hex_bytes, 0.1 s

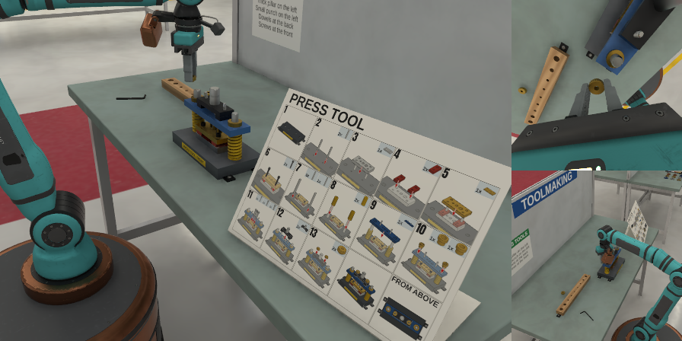R -164 379 1222, -1 100 1, -18 1 -98, 26. Base. Camera 1418, 1 48 88, 100 -3 0

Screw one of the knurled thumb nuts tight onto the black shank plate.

8958B87A57F88027EED90800800800
